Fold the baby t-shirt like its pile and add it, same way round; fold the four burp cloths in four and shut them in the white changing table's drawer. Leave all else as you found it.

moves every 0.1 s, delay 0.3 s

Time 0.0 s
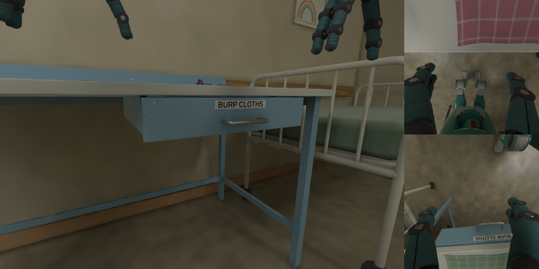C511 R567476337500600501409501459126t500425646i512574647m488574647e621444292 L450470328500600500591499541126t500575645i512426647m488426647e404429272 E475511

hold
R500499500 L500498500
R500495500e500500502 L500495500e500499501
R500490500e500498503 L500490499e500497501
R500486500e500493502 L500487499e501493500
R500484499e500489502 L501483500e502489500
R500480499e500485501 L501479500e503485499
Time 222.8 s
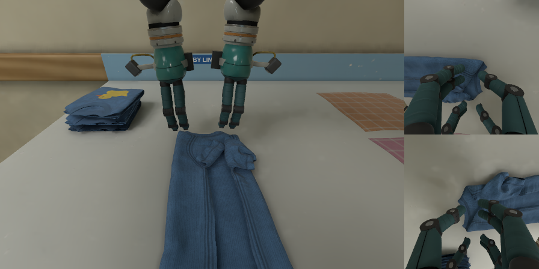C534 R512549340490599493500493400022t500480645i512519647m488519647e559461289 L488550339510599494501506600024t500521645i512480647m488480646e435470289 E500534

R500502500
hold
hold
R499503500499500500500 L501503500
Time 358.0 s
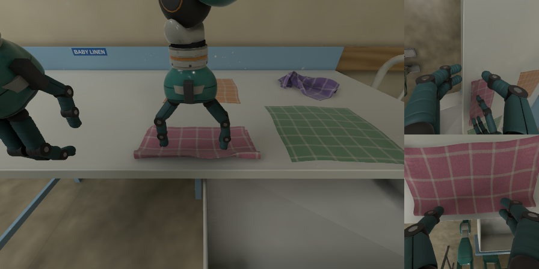C534 R494553326500600500600500500104t500439646i512560647m488560647e551464289 L445540312500592539500461592036t500527646i512474647m488474647e394437268 E500534

R500501514
hold
hold
hold
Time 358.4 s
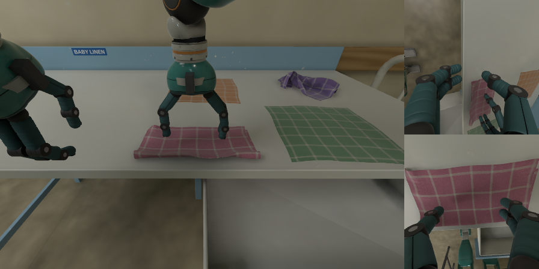C534 R494553335500600500600500499104t500439646i512560647m488560647e546469288 L445540312500592539500461592036t500527646i512474647m488474647e394437268 E500534

R500503501
R500507501
R500509501
R500509501
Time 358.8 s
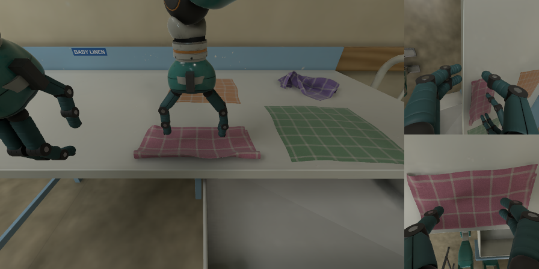C534 R494553337500600500600500499104t500439646i512560647m488560647e545470287 L445540312500592539500461592036t500527646i512474647m488474647e394437268 E500534

R500509501
R500508501500501500500
R500504502500507500500
R501501503500514500500
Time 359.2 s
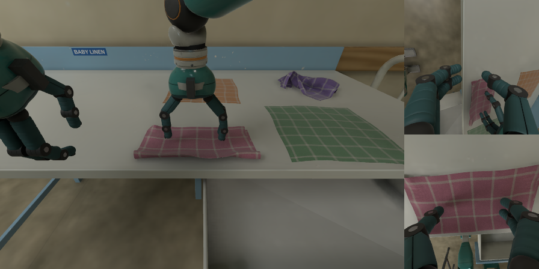C534 R494557337500600500600500499104t500439646i512560647m488560647e543472287 L445540312500592539500461592036t500527646i512474647m488474647e394437268 E500534

R501500504501517500500
R501500505501517500500
R501500505500517500500
R501500504500517500500
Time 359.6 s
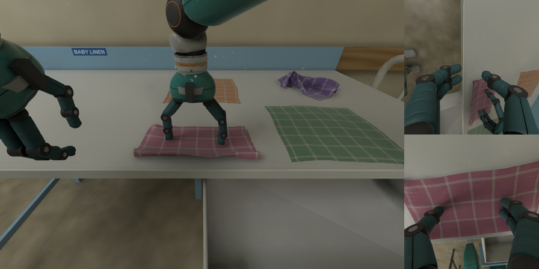C534 R495559338500600500599500489104t500439646i512560647m488560647e542475286 L445540312500592539500461592036t500527646i512474647m488474647e394437268 E500534

R501500505500517500500
R501500505501517500500
R501500504501517500500
R502499504500517500500
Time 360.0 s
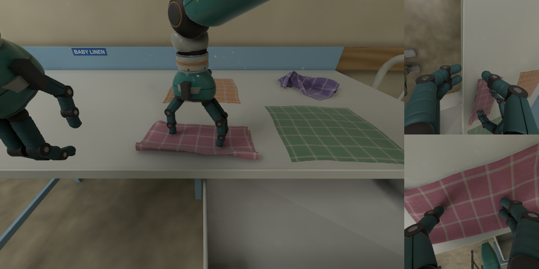C534 R495559340500600500593500463104t500439646i512560647m488560647e540475286 L445540312500592539500461592036t500527646i512474647m488474647e394437268 E500534

R501500502500517500500
R501500501500517500500
R502500501500517500500
R502500500500517500500
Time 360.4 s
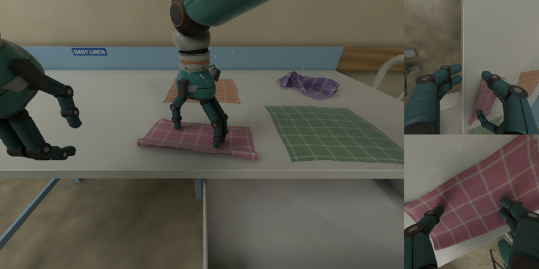C534 R496559342500600500580500441104t500439646i512560647m488560647e539477285 L445540312500592539500461592036t500527646i512474647m488474647e394437268 E500534

R501500500501517500500
R501500500501517500500
R502500500500517500500
R502500499500517500500
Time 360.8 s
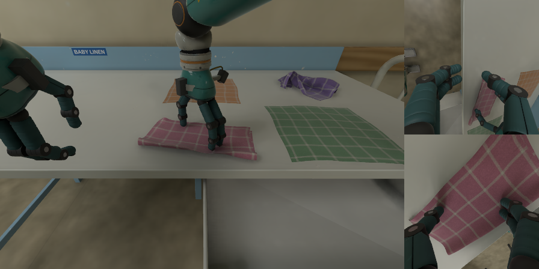C534 R496559342500600500562500422104t500439646i512560647m488560647e539477285 L445540312500592539500461592036t500527646i512474647m488474647e394437268 E500534

R502500499500517500500
R501500500500517500500
R501500500500517500500
R501500499500517500500
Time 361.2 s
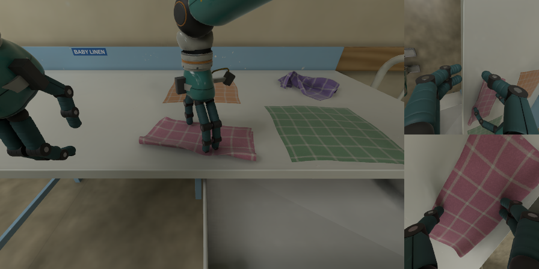C534 R497559342500600500540500408104t500439646i512560647m488560647e540476286 L445540312500592539500461592036t500527646i512474647m488474647e394437268 E500534

R501500499501517500500
R501500500501516499500
R501500500500510499500
hold
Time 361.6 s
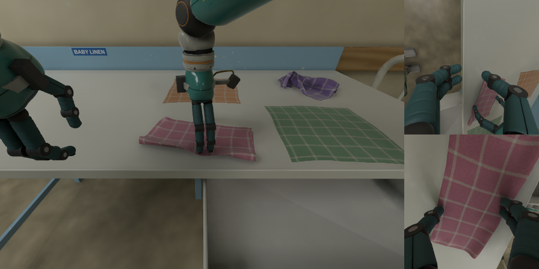C534 R497559342500600500515500401104t500439646i512560647m488560647e541475286 L445540312500592539500461592036t500527646i512474647m488474647e394437268 E500534

hold
hold
R500495500
R500489500
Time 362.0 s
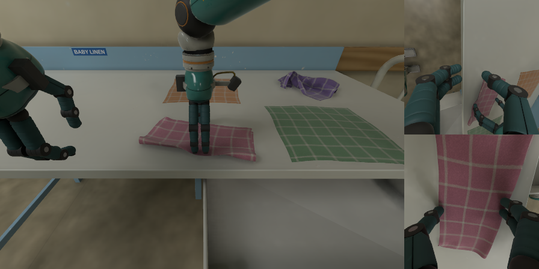C534 R498559342500600500499500400104t500439646i512560647m488560647e541475286 L445540312500592539500461592036t500527646i512474647m488474647e394437268 E500534

R501486500
R500488500500499500500
R500493500500494501500
R500498500500488500500
R500500500499485500500
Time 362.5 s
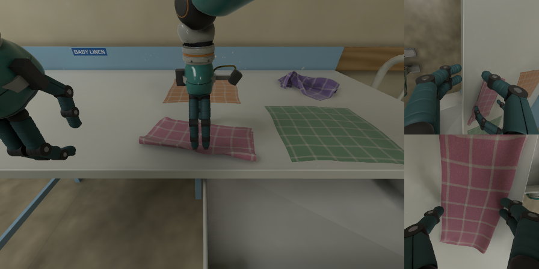C534 R498555342500600500499500400104t500439646i512560647m488560647e542472287 L445540312500592539500461592036t500527646i512474647m488474647e394437268 E500534

R499501500499485500500
R500501500500486500500
R500500500500486500500
R501499500500485500500
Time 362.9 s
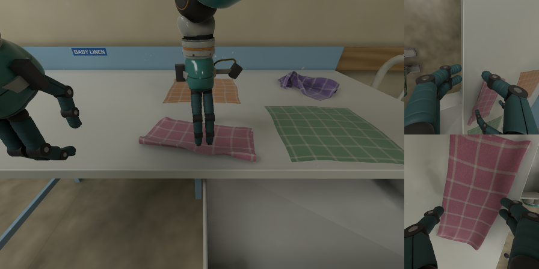C534 R498553342500600500515500401104t500439646i512560647m488560647e543471287 L445540312500592539500461592036t500527646i512474647m488474647e394437268 E500534

R500500500500485500500
R500500500500486500500
R500500500499486500500
R500500500499485500500
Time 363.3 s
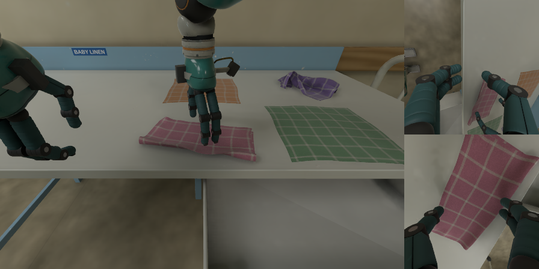C534 R498553342500600500536500407104t500439646i512560647m488560647e543471287 L445540312500592539500461592036t500527646i512474647m488474647e394437268 E500534

R499501500500485500500
R500500500500486500500
R500500500500486500500
R500500500500485500500
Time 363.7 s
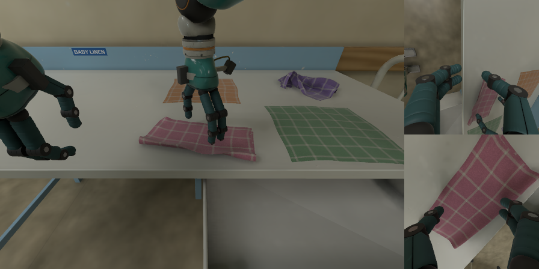C534 R498553342500600500556500417104t500439646i512560647m488560647e543472287 L445540312500592539500461592036t500527646i512474647m488474647e394437268 E500534

R500500500500485500500
R500500500500486500500
R500500500499486500500
R500500500499486500500
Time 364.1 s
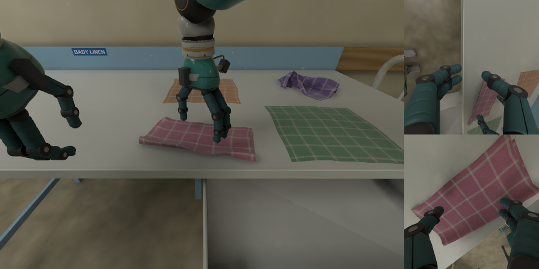C534 R498553342500600500573500431104t500439646i512560647m488560647e543472287 L445540312500592539500461592036t500527646i512474647m488474647e394437268 E500534

R500500500500485501500
R500500500500485500500
R500500500500486500500
R499500500500486500500
